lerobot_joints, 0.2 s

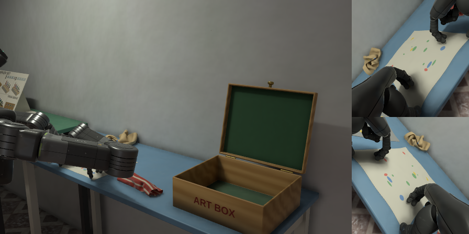R joints 81 46 -82 128 43 -75 63, 450 -97 19, -1 -1 -100, 93 37 -1, 46, tips 15 16 124, 23 77 126, 7 78 125, -10 40 66, -22 39 60. L joints 83 45 -85 128 43 -75 65, 449 96 18, -1 1 -100, -94 35 1, 46, tips 15 -16 124, 24 -77 126, 6 -78 125, -10 -40 66, -21 -39 59. Torso joints 172. Base. Camera -427 -1273 615, 74 62 -25, 64 -77 -1
{"right_j1.pos": 81.0, "right_j2.pos": 45.7, "right_j3.pos": -82.4, "right_j4.pos": 127.9, "right_j5.pos": 43.5, "right_j6.pos": -75.1, "right_j7.pos": 62.8, "right_grip.pos": 48, "right_thumb_x.pos": 15.0, "right_thumb_y.pos": 16.3, "right_thumb_z.pos": 124.2, "right_index_x.pos": 23.4, "right_index_y.pos": 77.4, "right_index_z.pos": 125.6, "right_middle_x.pos": 6.7, "right_middle_y.pos": 77.6, "right_middle_z.pos": 125.1, "right_ring_x.pos": -9.9, "right_ring_y.pos": 40.3, "right_ring_z.pos": 66.3, "right_little_x.pos": -21.6, "right_little_y.pos": 39.0, "right_little_z.pos": 59.7, "left_j1.pos": 82.6, "left_j2.pos": 45.3, "left_j3.pos": -84.5, "left_j4.pos": 128.1, "left_j5.pos": 43.1, "left_j6.pos": -75.1, "left_j7.pos": 65.0, "left_grip.pos": 48, "left_thumb_x.pos": 15.2, "left_thumb_y.pos": -16.5, "left_thumb_z.pos": 124.5, "left_index_x.pos": 23.6, "left_index_y.pos": -77.4, "left_index_z.pos": 125.5, "left_middle_x.pos": 5.9, "left_middle_y.pos": -77.6, "left_middle_z.pos": 125.3, "left_ring_x.pos": -9.8, "left_ring_y.pos": -40.5, "left_ring_z.pos": 65.6, "left_little_x.pos": -20.9, "left_little_y.pos": -39.3, "left_little_z.pos": 59.2, "t1.pos": 172.2, "forward.pos": 0.0, "left.pos": 0.0, "turn_left.pos": 0.0}

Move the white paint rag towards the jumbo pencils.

{"right_j1.pos": 80.6, "right_j2.pos": 45.7, "right_j3.pos": -82.6, "right_j4.pos": 127.7, "right_j5.pos": 43.0, "right_j6.pos": -74.9, "right_j7.pos": 62.8, "right_grip.pos": 48, "right_thumb_x.pos": 15.3, "right_thumb_y.pos": 15.9, "right_thumb_z.pos": 124.0, "right_index_x.pos": 23.4, "right_index_y.pos": 77.4, "right_index_z.pos": 125.6, "right_middle_x.pos": 7.0, "right_middle_y.pos": 77.4, "right_middle_z.pos": 125.2, "right_ring_x.pos": -10.0, "right_ring_y.pos": 40.4, "right_ring_z.pos": 66.4, "right_little_x.pos": -21.4, "right_little_y.pos": 39.0, "right_little_z.pos": 59.6, "left_j1.pos": 82.2, "left_j2.pos": 45.3, "left_j3.pos": -84.7, "left_j4.pos": 127.9, "left_j5.pos": 42.6, "left_j6.pos": -74.9, "left_j7.pos": 65.0, "left_grip.pos": 48, "left_thumb_x.pos": 15.2, "left_thumb_y.pos": -16.0, "left_thumb_z.pos": 124.5, "left_index_x.pos": 23.6, "left_index_y.pos": -77.2, "left_index_z.pos": 125.5, "left_middle_x.pos": 6.3, "left_middle_y.pos": -77.0, "left_middle_z.pos": 125.3, "left_ring_x.pos": -9.8, "left_ring_y.pos": -40.5, "left_ring_z.pos": 66.0, "left_little_x.pos": -21.3, "left_little_y.pos": -39.5, "left_little_z.pos": 58.7, "t1.pos": 172.2, "forward.pos": -0.1, "left.pos": 0.0, "turn_left.pos": 0.0}
